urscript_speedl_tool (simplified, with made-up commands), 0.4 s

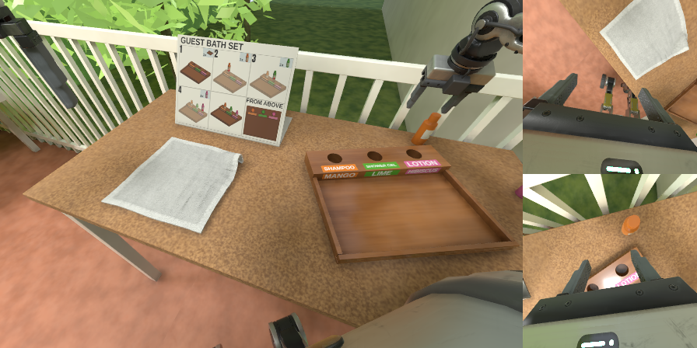R 439 278 500, 11 95 30, 94 0 -33, 72. L -318 135 244, 0 100 0, 95 0 32, 110. Base. Head -19 48. Camera 436, 0 74 67, 100 0 0

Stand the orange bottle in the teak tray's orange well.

right: speedl(in_tool([0.066, 0.131, 0.079, -0.09, 0.10, 0.22]), a=5)
right: rq_move(95)
left: speedl(in_tool([0.000, 0.000, 0.000, 0.00, 0.00, 0.00]), a=5)
left: rq_move(0)
set_base([0.000, 0.000, 0.000])
set_head([0.00, 0.00])
